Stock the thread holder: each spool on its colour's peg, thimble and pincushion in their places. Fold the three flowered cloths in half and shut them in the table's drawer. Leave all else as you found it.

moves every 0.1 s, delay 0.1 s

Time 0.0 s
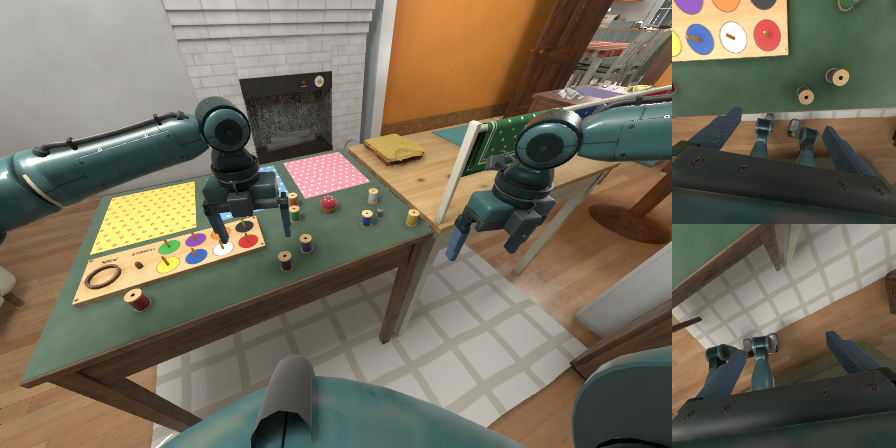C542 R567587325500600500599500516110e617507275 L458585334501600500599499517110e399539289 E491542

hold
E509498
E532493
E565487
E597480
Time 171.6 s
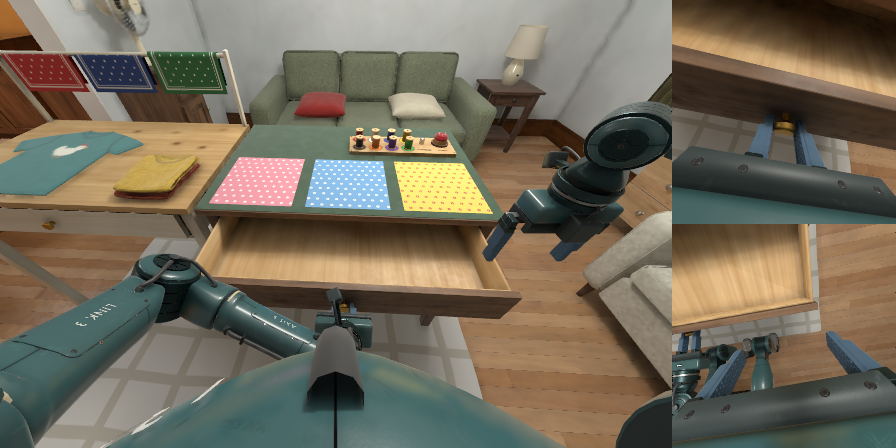C545 R580586315500600500600500501110e622506258 L503640318503564577600500496028e432582297 E500545

L500500494
L500500494
L500500494
L499500493
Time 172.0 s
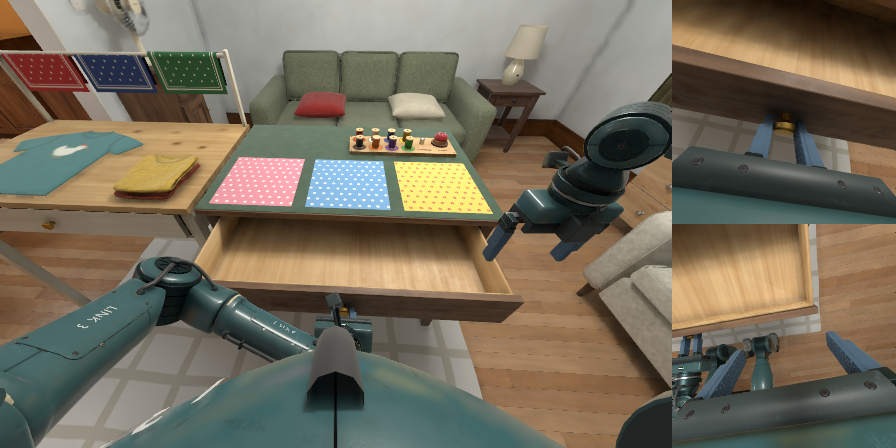C545 R580586315500600500600500501110e622506258 L502640316503564577600500496028e432583296 E500545

L499500493
L499500493
L500500494
L500500494
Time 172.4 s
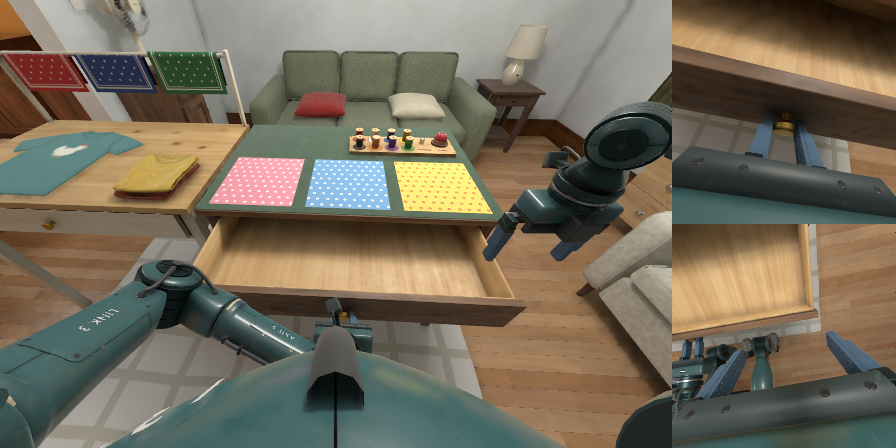C545 R580586315500600500600500501110e622506258 L502640313503564577600500496028e432584296 E500545

L500500495
L500500496e501498501
L500500497
hold
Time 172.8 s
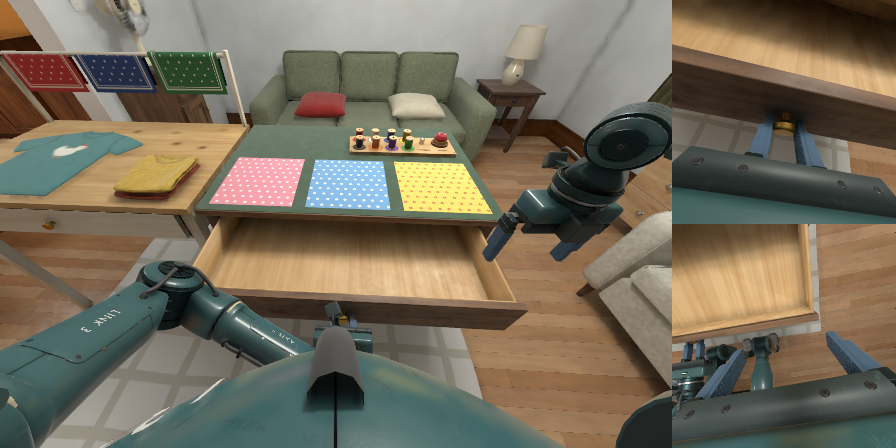C545 R580586315500600500600500501110e622506258 L502640312503564577600500496028e433585295 E500545

hold
L500500499499500500523
hold
hold
hold
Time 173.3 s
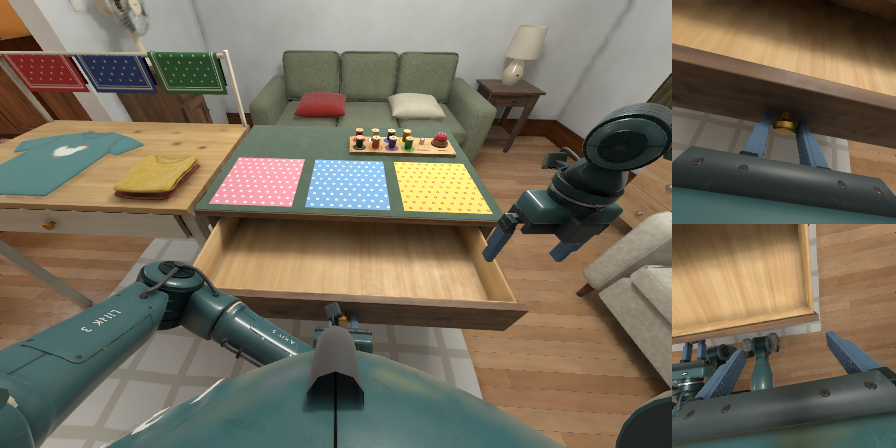C545 R580586315500600500600500501110e622506258 L502640311503565576600500496039e433585295 E500545

hold
hold
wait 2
L500498500
L500496498
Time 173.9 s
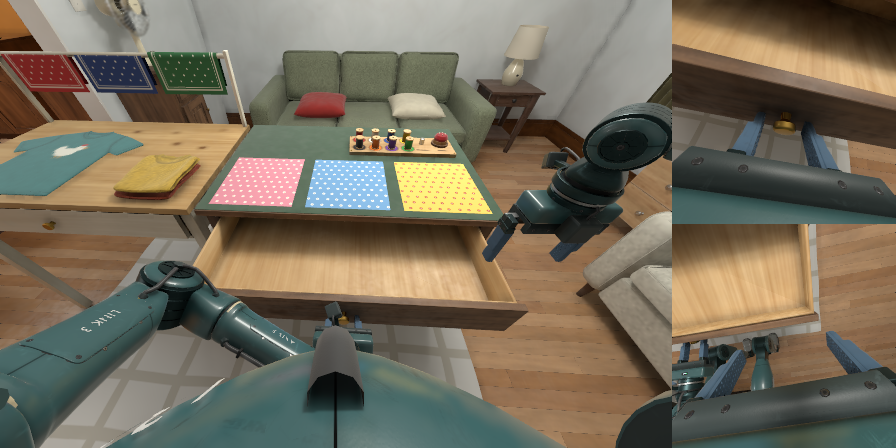C545 R580586315500600500600500501110e622506258 L502640311503565576600500496051e433585295 E500545

L499492495
L499488494499501500500
L499483494497502500500
L498478494494504501500e493487508
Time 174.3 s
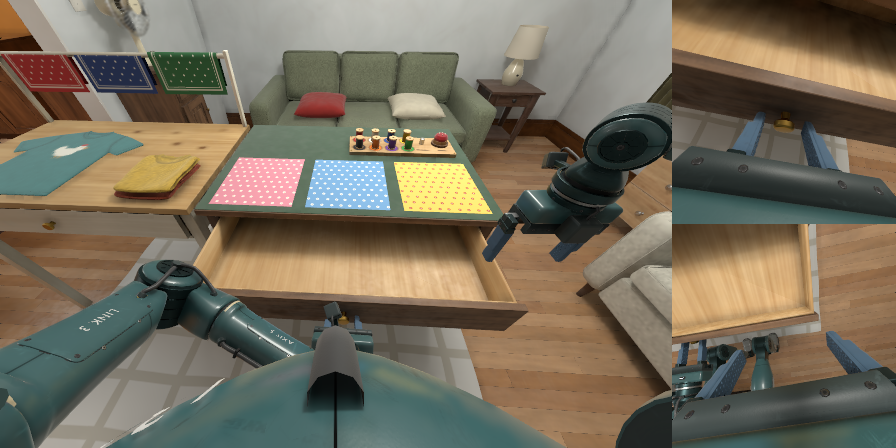C545 R580586315500600500600500501110e622506258 L502636310504565576600500495051e432584296 E500545

L497472496491506502500e489481511
L497469498489508502500e485477511
L496470500488509503500e482476510
L494472502488511504500e480474509
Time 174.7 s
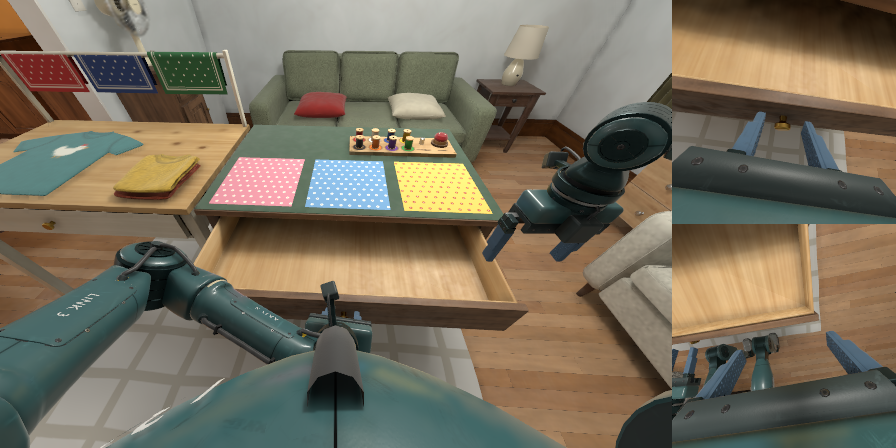C545 R580586315500600500600500501110e622506258 L501625308509574566599500486051e427576300 E500545

L492478506490512505500e479474507
L491484509492513505500e479476503
L490487511494514505500e478476501
L489489512495515506500e479476500
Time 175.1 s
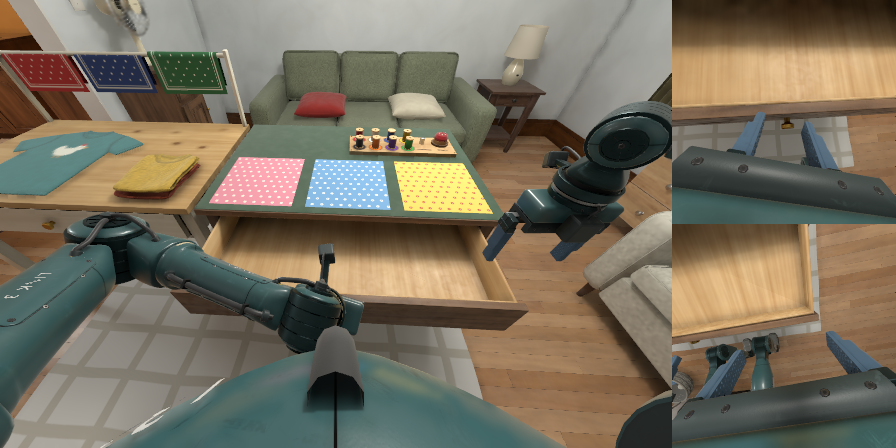C545 R580586315500600500600500501110e622506258 L498614310514584552595504468051e418565303 E500545

L489491513495515506500e481477499
L489491514495515506500
L489490513495515506500
L488490513495515506500
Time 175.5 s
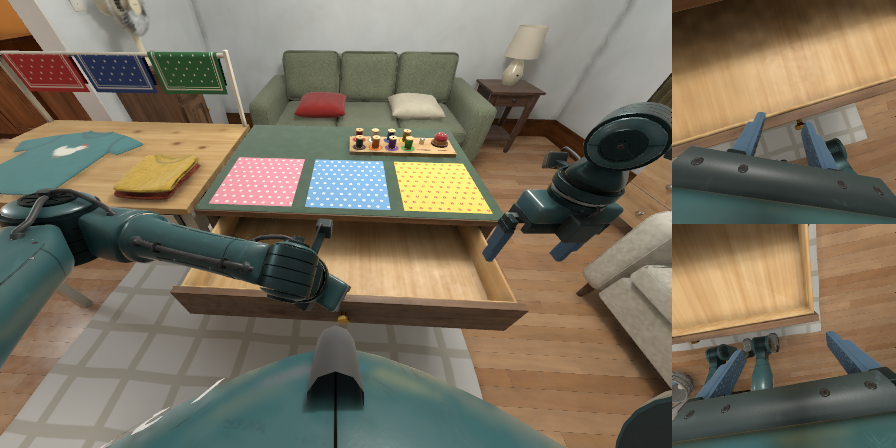C545 R580586315500600500600500501110e622506258 L493610315518589541584508447051e409555302 E500545

L488491513495515506500
L488491513495515506500
L488490513496515506500
L488490514496515506500
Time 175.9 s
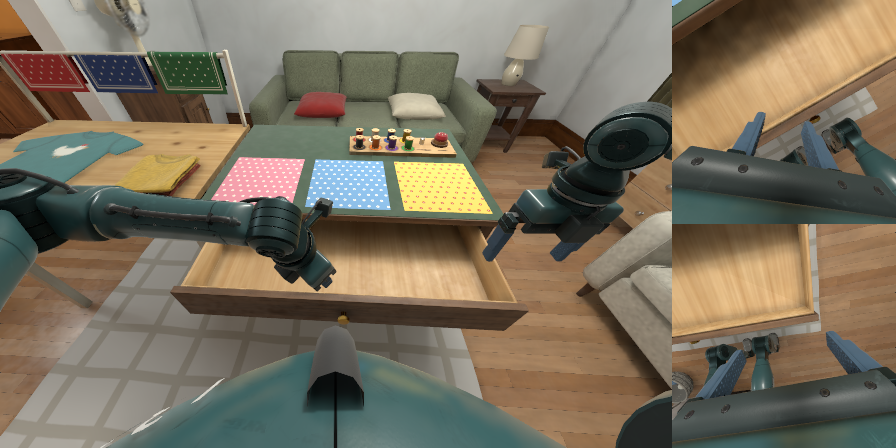C545 R580586315500600500600500501110e622506258 L488605321518594530569510428051e403547301 E500545

L488490513495515506500
L487490513495515506500
L488490513495516506500
L488490513495516506500
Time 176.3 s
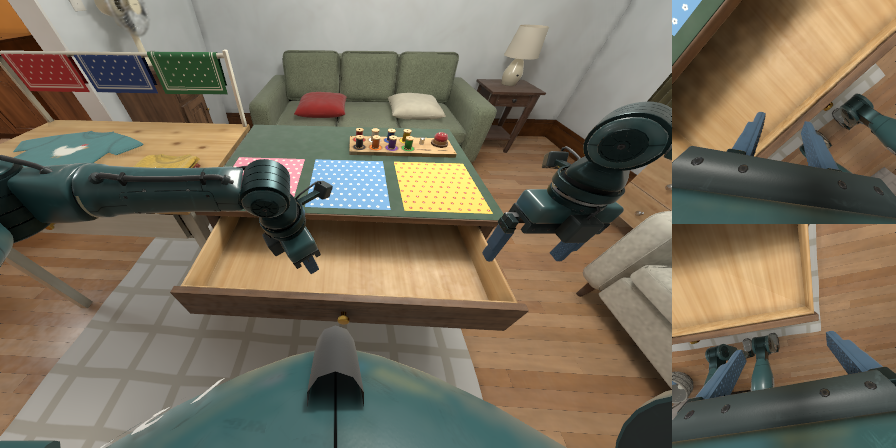C545 R580586315500600500600500501110e622506258 L482601327515597519549510414051e401542300 E500545

L487490513496515506500
Re500500500 L487490513496515506500e504488502
L487489513495515507500
L487490513495515507500
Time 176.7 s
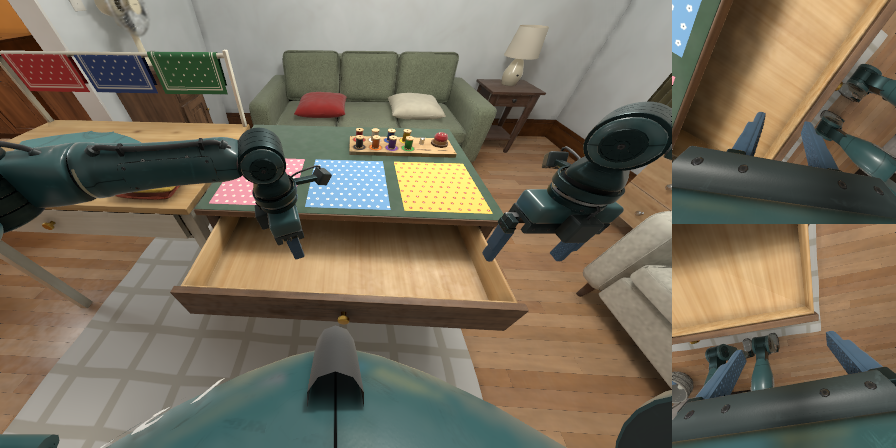C545 R580586315500600500600500501110e622506258 L477596332510599509526506404051e402538300 E500545

L488491512496514506500
L490493510497512505500
L493494508498508503500
L496496505499504502500
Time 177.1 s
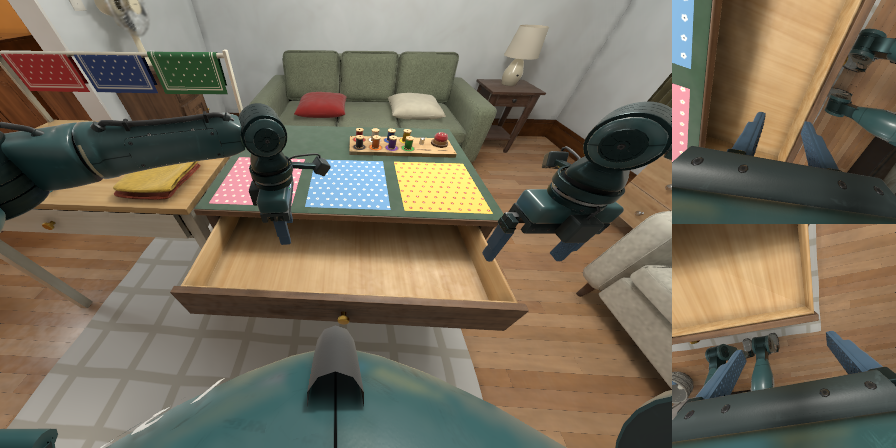C545 R580586315500600500600500501110e622506258 L471592337502600501505501400051e404535301 E500545

L498499502499502501500
hold
L500500500
hold
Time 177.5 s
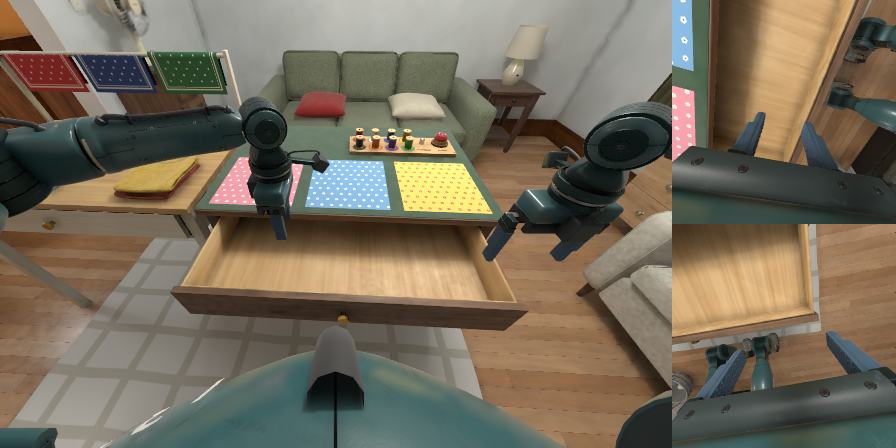C545 R580586315500600500600500501110e622506258 L470591339500600500501500400051e405534302 E500545

hold
R501500500
R502500500500501501500
R504501500501502502500
R506501499502503502500e505504491
R508502498502503503500e505504489
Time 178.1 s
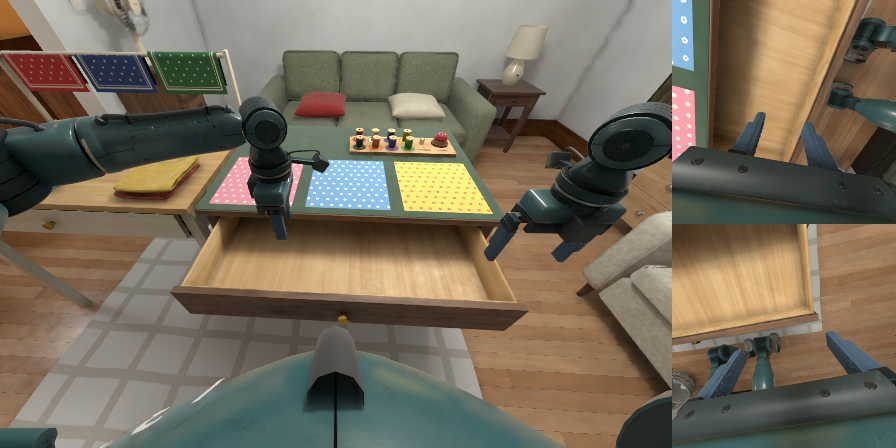C545 R581586315499600501600501500110e624507257 L470591339500600500501500400051e405534302 E500545

R508502498502504504500e507508486
R508504498502505505500e508511485
R508505498502505506500e509514484
R507507499503505507500e509517484
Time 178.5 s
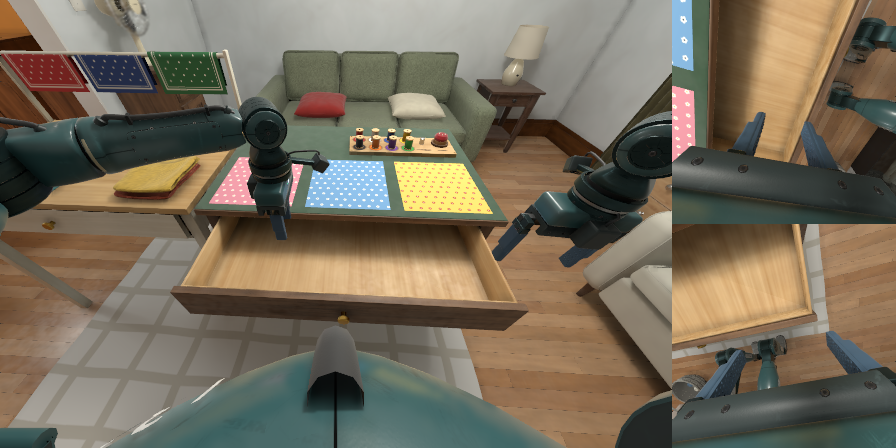C545 R585587314493600504600508494110e627510251 L470591339500600500501500400051e405534302 E500545

R504509499503505508500e510521483
R500510499503504509500e510525483
R495512499504503511500e508528485
R490514501504502512500e507531488
